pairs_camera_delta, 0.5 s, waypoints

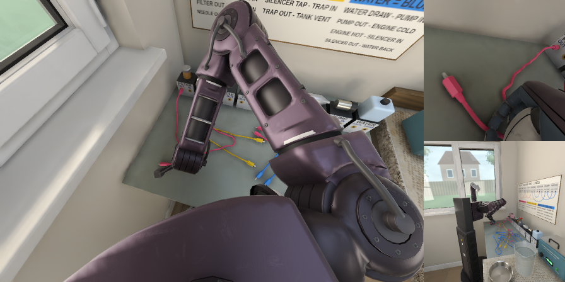R -101 74 548, -2 60 80, -31 -77 56, 0, tips 14 29 91, 16 41 92, 6 38 53, -8 36 47, -19 35 43. Base. Head -19 62. Camera 521, 0 -47 -88

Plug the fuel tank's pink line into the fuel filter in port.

position x=+0 y=+0 z=+0 grip=+13 thumb thumb_x=+0 thumb_y=-9 thumb_z=+0 index index_x=-2 index_y=+16 index_z=-1 middle middle_x=+0 middle_y=-2 middle_z=+9 ring ring_x=+0 ring_y=-2 ring_z=+8 little little_x=+1 little_y=-2 little_z=+6 | base forward=+0 left=+0 turn_left=+0.0 | head pan=+0.1 tilt=+0.0
